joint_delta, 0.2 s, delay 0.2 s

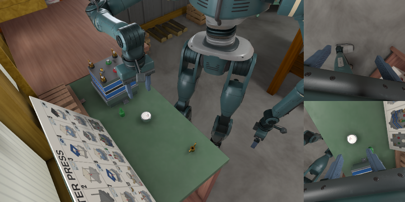R joints 72 38 -71 101 -103 101 3, 462 -160 1033, 0 -1 -100, 83 -55 1, 57. L joints 6 35 -93 50 -162 15 -25, 97 327 495, -1 -1 -100, 99 -17 -1, 110. Torso joints 487. Camera 853 134 1533, -55 -35 -75, -46 88 -7

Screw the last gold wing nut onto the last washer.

R507332457370461471457500 L500500500500500500500500
